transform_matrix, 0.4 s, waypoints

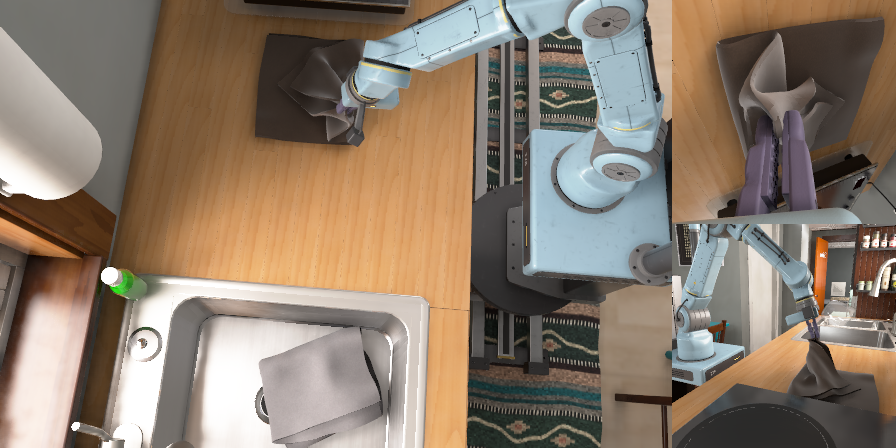R 601 -36 1043, 36 -4 -93, 92 19 35, 4. Base. Camera 569 486 2057, 3 -27 -96, -100 -9 0
matrix: -0.164 0.917 0.364 0.601 0.980 0.192 -0.042 -0.036 -0.109 0.350 -0.931 1.043; gripper: 0.004
base: 0.000 0.000 0.000

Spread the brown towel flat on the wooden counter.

matrix: 0.253 0.930 0.266 0.531 0.967 -0.251 -0.042 -0.033 0.028 0.267 -0.963 1.037; gripper: 0.000
